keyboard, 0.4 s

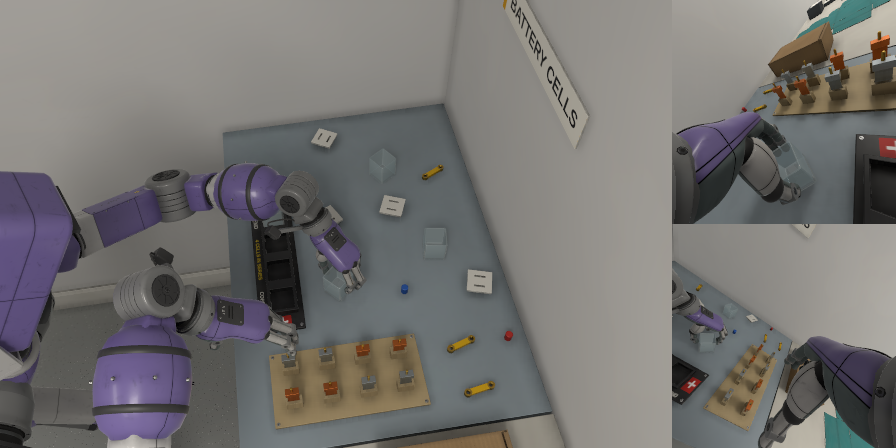R -164 889 413, 0 100 0, 99 0 10, 96, tips 15 -12 123, 21 106 124, 4 106 125, -13 107 122. L -37 1133 663, 0 100 0, -79 0 62, 49, tips 15 -14 124, 24 -78 125, 6 -79 125, -10 -40 66. Base. Camera 1179, -3 82 58, 100 4 0

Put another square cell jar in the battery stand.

L> x19 thumb 0 -5 -1 index 0 2 0 middle 0 3 -1 ring 0 0 -1
